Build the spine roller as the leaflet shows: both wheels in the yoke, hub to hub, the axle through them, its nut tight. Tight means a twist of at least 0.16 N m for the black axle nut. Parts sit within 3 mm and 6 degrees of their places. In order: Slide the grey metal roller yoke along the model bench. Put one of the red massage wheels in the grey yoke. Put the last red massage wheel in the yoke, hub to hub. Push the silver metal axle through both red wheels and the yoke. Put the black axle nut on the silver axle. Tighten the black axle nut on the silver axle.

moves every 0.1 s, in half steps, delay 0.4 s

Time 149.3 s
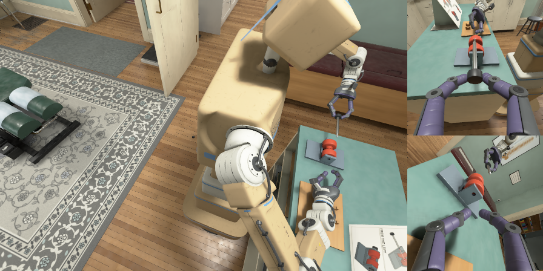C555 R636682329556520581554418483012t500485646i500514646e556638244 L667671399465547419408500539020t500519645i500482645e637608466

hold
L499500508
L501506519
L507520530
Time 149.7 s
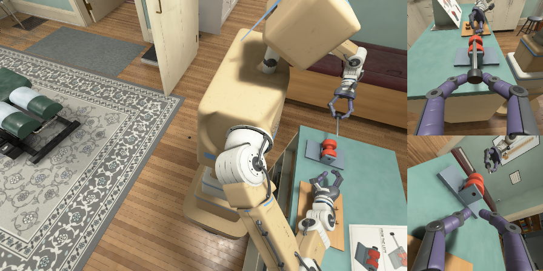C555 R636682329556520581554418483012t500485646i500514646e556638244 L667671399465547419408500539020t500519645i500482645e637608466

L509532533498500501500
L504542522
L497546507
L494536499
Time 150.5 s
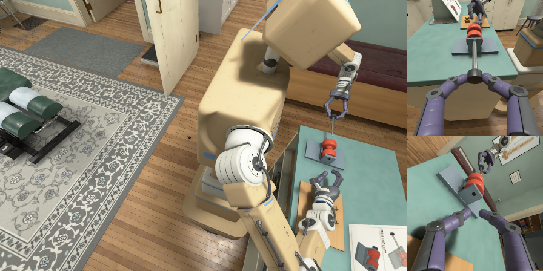C555 R636682329556520581554418483012t500485646i500514646e556638244 L669681406465546419408500539020t500519645i500482645e639613460

hold
hold
L496496498
hold
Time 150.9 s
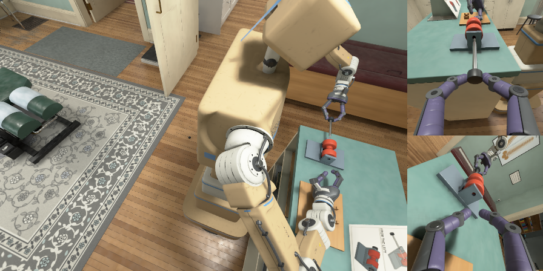C555 R636682329556520581554418483012t500485646i500514646e556638244 L669684406465546419408500539020t500519645i500482645e639616459

L495496496
L495496494
L493496490500498500500
L492496489
L492496489
L492496489
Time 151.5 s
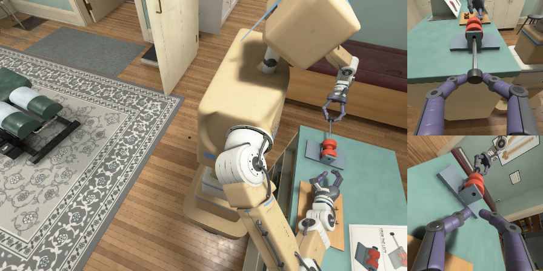C555 R636682329556520581554418483012t500485646i500514646e556638244 L669684405465547419408500539020t500519645i500482645e639616459

L492496489
L492496489
L492496489
L492496489
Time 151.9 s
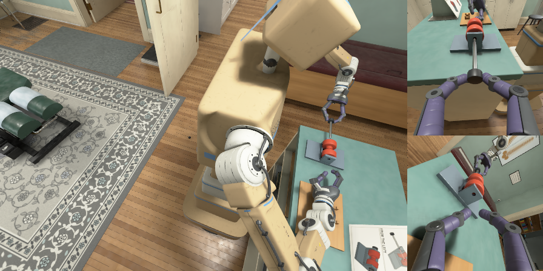C555 R636682329556520581554418483012t500485646i500514646e556638244 L668684403466547418408500539020t500519645i500482645e639616460

L493496490
L493496493
hold
hold
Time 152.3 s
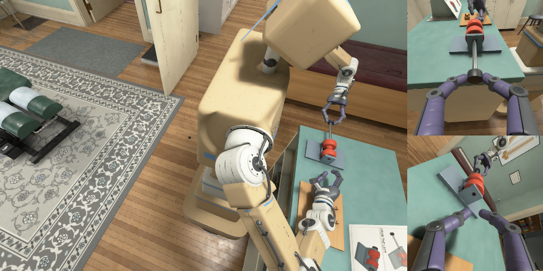C555 R636682329556520581554418483012t500485646i500514646e556638244 L667685401466547418408500538020t500519645i500482645e638616461

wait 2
L496496498
L496496495
hold
L495496496
hold
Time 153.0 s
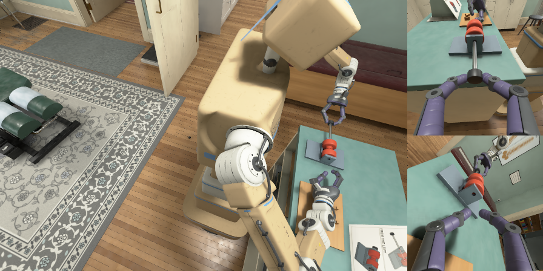C555 R636682329556520581554418483012t500485646i500514646e556638244 L666685400466547418408500538020t500519645i500482645e638616461

hold
L493496490t500474487i500535482
L489496481
L482496468
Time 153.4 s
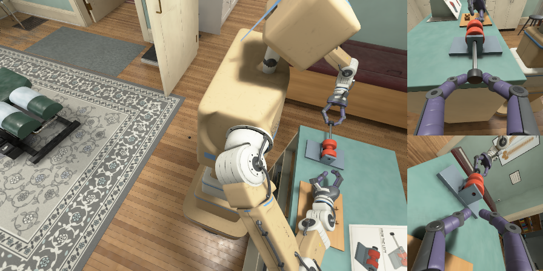C555 R636682329556520581554418483012t500485646i500514646e556638244 L666684399466547418408500538020t500519645i500482645e638616461

L478494459
L476494453
L478496452
L476496453499500498500
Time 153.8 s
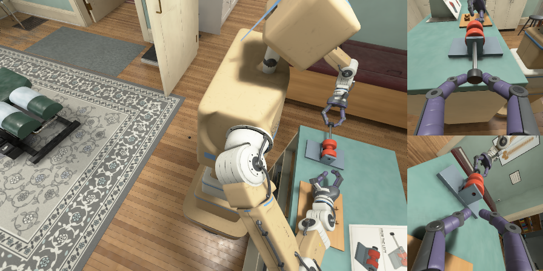C555 R636682329556520581554418483012t500485646i500514646e556638244 L665685397466547418408500539020t500518645i500481646e638617462

L476496453
L478496456
L480496462
L484494467
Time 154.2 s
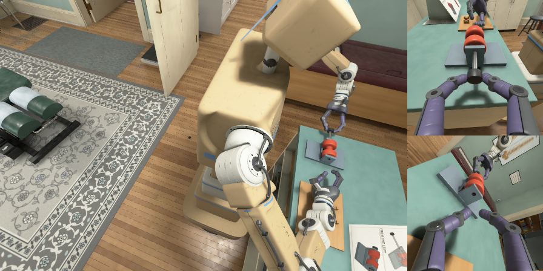C555 R636682329556520581554418483012t500485646i500514646e556638244 L661684387466547418408500539020t500518645i500481646e636619463

L486496473
L489496481
L492496489e505496494
L495494494
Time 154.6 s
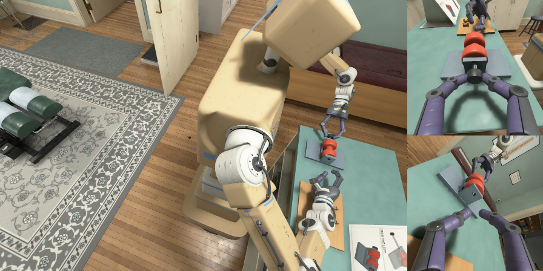C555 R636682329556520581554418483012t500485646i500514646e556638244 L657684378466547418408500539020t500518645i500481646e636622462

hold
hold
L496496498
hold
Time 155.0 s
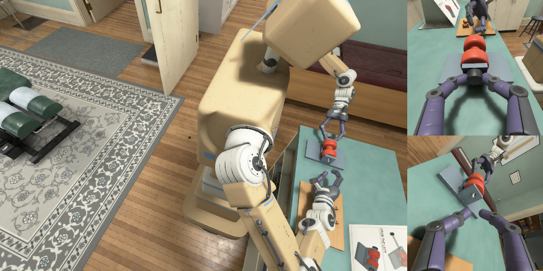C555 R636682330556520581554418483012t500485646i500514646e556638244 L656684375466547418408500539020t500518645i500481646e636622462

hold
hold
R497496500 L497496500
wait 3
R498494494496498505500t500492500i500508500 L496496495t500482493i500526489
R501488487492498513500t500480500i500520500 L495496494t500495498i500508498
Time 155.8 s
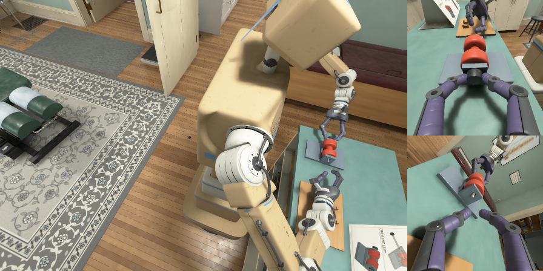C555 R636682329556520581554418483012t500485646i500514646e556638244 L656684375466547418408500539020t500518645i500481646e636622462

R502480476487498527500t500479500i500522500 Lt500501500i500499500
R504472465481496538500 Lt500503500i500497500
R507466455474496546500 L496494498t500505500i500494500
R509462451469496552500 L500492503t500514501i500486501
R510458449465498555500 L508482514502500499500t500515501i500484501
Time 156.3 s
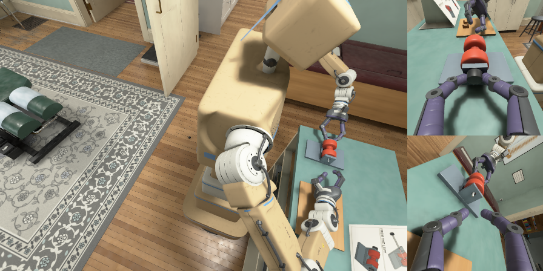C555 R636681328554525580558420486026t500477646i500520646e557635243 L656684375466547418408500538021t500519645i500481646e636622462

R509460451463502554500 L519472526504500499500t500509501i500489501
R509460451460504554500e575396557 L529452531508500497500t500502500i500497500
R509460451460504554500e580396583 L538434529511502495500t500499500i500501500
R507464458462506547500e573412591 L539426524512502496500
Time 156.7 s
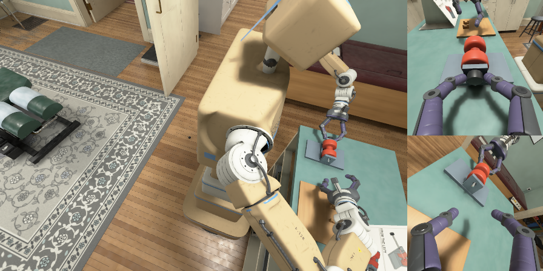C555 R638675318537558573583445501057t500463646i500537646e567612240 L656683376466546418408500539039t500528645i500472646e636621462

R506468464466506539500 L537428517512502496500
R503476473475504528500 L526444508509502496500
R501484484484502516500 L514464502
R498492494490502507500 L506482501503500498500
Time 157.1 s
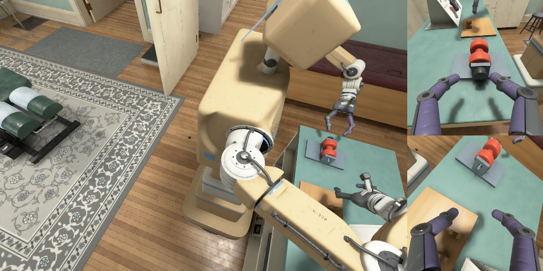C555 R639669308515582555597477509058t500463646i500537646e578596249 L663675381467551421408500539052t500534646i500466647e637614463

hold
hold
hold
hold
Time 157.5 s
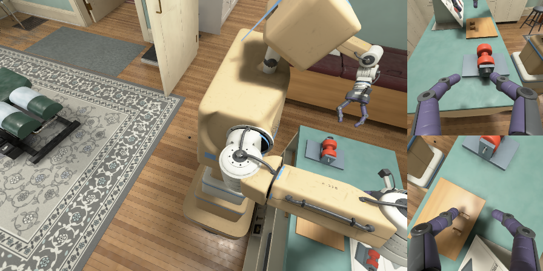C555 R641665302498592539600499507058t500463646i500537646e587586264 L669664384468557424408500539051t500534646i500466647e640606461

hold
R494498499
R493498497
hold
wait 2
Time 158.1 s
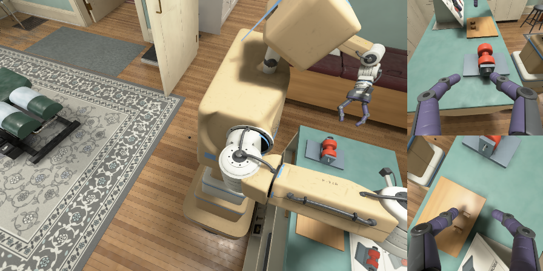C555 R641664302497593537600500507058t500463646i500537646e587586266 L670663385468557425408500539051t500534646i500466647e640605460

L494496499 B500500501
B499502505
B497504511
B495505518
B494507524
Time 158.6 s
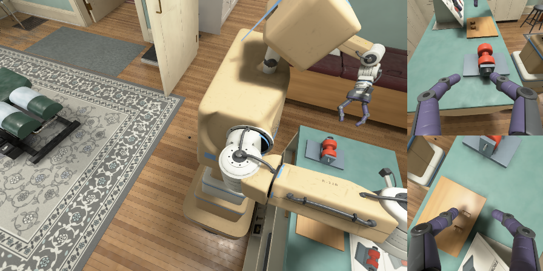C555 R640664302498593537600500507058t500463646i500537646e587586265 L670663384468557425408500539051t500534646i500466647e640605460

B492509530
B490511536
B489512541
B488513546
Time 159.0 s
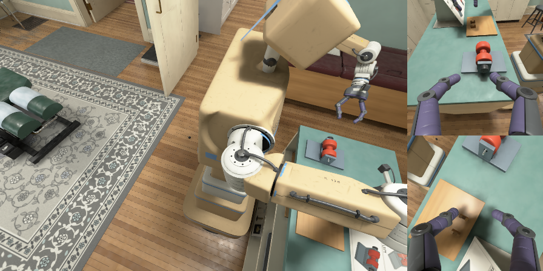C555 R642665306496593537599500510058t500463646i500537646e590585268 L668663390470558424407500536051t500534646i500466647e636605465

B486515552
B484517557
B483518561
B482519567
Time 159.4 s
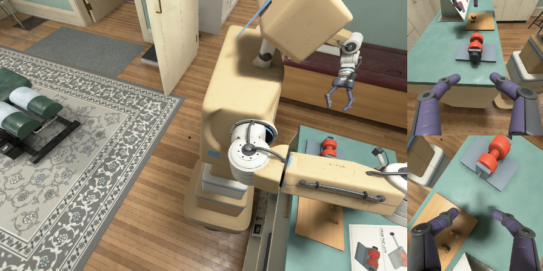C555 R645664322492593537598500520058t500463646i500537646e597585279 L663663408479558421404500527051t500534646i500466647e623605480

B481520571
B480521573
B479522576
B478523580
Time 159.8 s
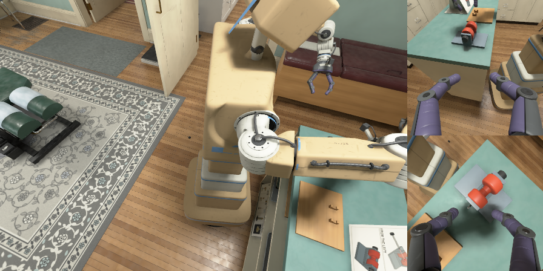C555 R647665348486593535593500536058t500463646i500537646e607585298 L651663436492558419401500510051t500534646i500466647e600605500

B477524582
B476524583
B476524585
B476524587
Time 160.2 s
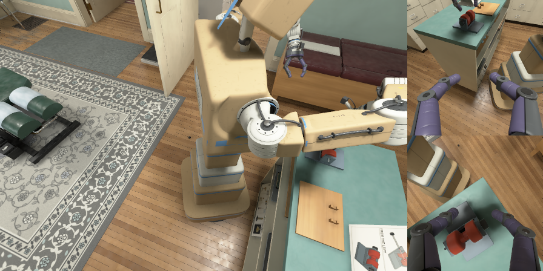C555 R643665382479593531583500555058t500463646i500537646e615585324 L628663469510558419401500489051t500534646i500466647e564605520

B475525588
B475525588
B476524586
B477524585
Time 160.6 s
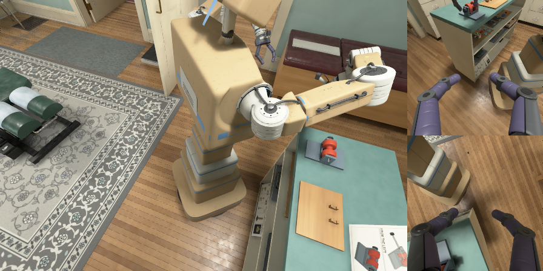C555 R630664419472593525567500574058t500463646i500537646e617585356 L593663499529557424406501465051t500534646i500466647e519605533

B477524584
B477523582
B477523582
B478523580
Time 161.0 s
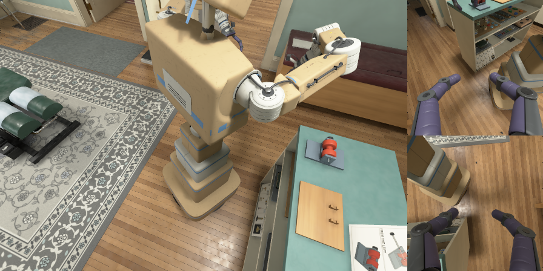C555 R606664453467593517545500589058t500463646i500537646e610585388 L550663521548557434419501441051t500534646i500466647e470605534

B479522575
B480521572
B481520569
B482518565
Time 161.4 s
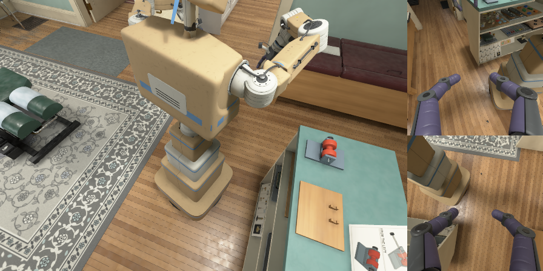C555 R577665478463593508522500598058t500463646i500537646e596585417 L506663530563557448436500423051t500534646i500466647e424605524

B484517560
B485516555
B486515549
B488513545
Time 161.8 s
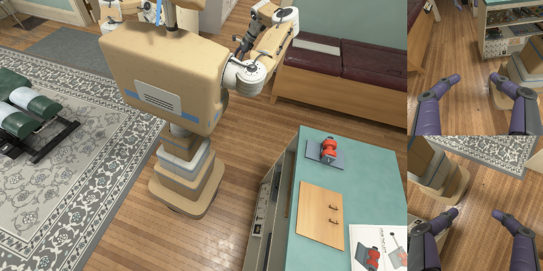C555 R546665494463593500501500600058t500463646i500537646e579585438 L466663529573557463454501411051t500534646i500466647e388605506

B490512540
B491510534
B492508528
B494506522
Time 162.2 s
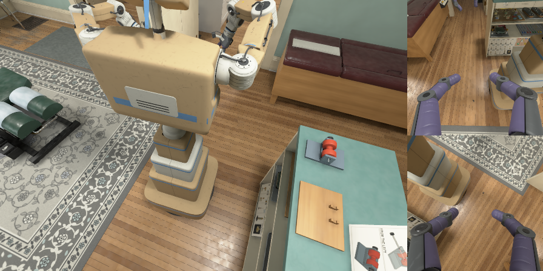C555 R521665501463593494484500599058t500463646i500537646e562586452 L436663523578557475469500405051t500534646i500466647e363605486

B496505515
B498503510
hold
B502500506
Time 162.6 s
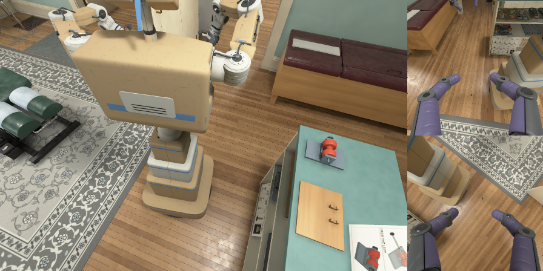C555 R505665504464593490474500596058t500463646i500537646e551586459 L418663516580557484480500402051t500534646i500466647e349605472

B505499513
B508499523
B511499532
B514499541
